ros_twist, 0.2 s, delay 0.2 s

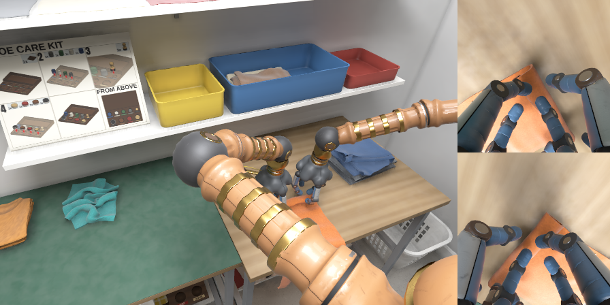R 736 -57 62, 11 4 -99, -97 21 -10, 60, tips 0 -40 179, 17 0 179, 0 40 179, -18 0 179. L 741 96 62, 11 -4 -99, 97 21 10, 60, tips 0 40 179, 18 0 179, 0 -40 179, -17 0 179. Base. Camera 79 498 920, 73 -26 -64, -33 -94 1

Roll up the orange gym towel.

right_twist: {linear: {x: 0.034, y: 0.001, z: -0.020}, angular: {x: 0.02, y: -0.16, z: 0.41}}
right_gripper: {position: 0.060}
right_thumb: {thumb_x: 0.000, thumb_y: 0.000, thumb_z: 0.000}
right_index: {index_x: 0.000, index_y: 0.000, index_z: 0.000}
right_middle: {middle_x: 0.000, middle_y: 0.000, middle_z: 0.000}
right_ring: {ring_x: 0.000, ring_y: 0.000, ring_z: 0.000}
left_twist: {linear: {x: 0.038, y: -0.003, z: -0.022}, angular: {x: -0.02, y: -0.17, z: -0.38}}
left_gripper: {position: 0.060}
left_thumb: {thumb_x: 0.000, thumb_y: 0.000, thumb_z: 0.000}
left_index: {index_x: 0.000, index_y: 0.000, index_z: 0.000}
left_middle: {middle_x: 0.000, middle_y: 0.000, middle_z: 0.000}
left_ring: {ring_x: 0.000, ring_y: 0.000, ring_z: 0.000}
cmd_vel: {linear: {x: 0.000, y: 0.000}, angular: {z: 0.00}}
